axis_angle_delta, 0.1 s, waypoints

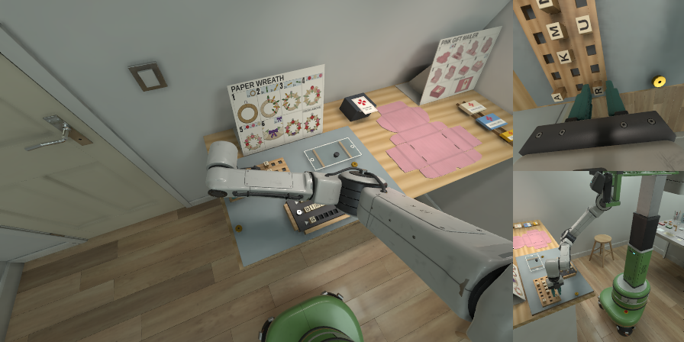R 765 169 68, -1 -1 -100, -100 0 1, 28. Base. Head -20 61. Camera 504 173 670, 46 -17 -87, -34 -94 0

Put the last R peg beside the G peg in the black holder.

position: 0.1 0.0 -1.3; rotation: 0.53 -0.85 0.03 0.2
base: 0.0 0.0 0.0
head: 0.1 0.0
